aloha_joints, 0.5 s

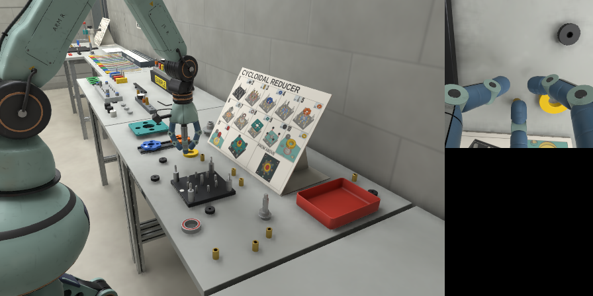R joints 0 23 118 0 30 -52, 403 1 864, 0 0 -100, 61 79 0, 23, tips 0 -20 147, 17 10 146, -16 10 146. Torso joints 253. Base. Camera -169 -784 1305, 62 66 -42, 73 -68 0
[-0.005, 0.395, 2.064, -0.008, 0.528, -0.905, 0.16, 0.000, -0.020, 0.147, 0.017, 0.010, 0.146, -0.016, 0.010, 0.146, 0.253, 0.000, 0.000, 0.000]

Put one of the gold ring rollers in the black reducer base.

[0.011, 0.492, 1.879, -0.001, 0.607, -0.999, 0.16, 0.000, -0.019, 0.147, 0.017, 0.010, 0.146, -0.017, 0.010, 0.146, 0.253, 0.000, 0.000, 0.000]
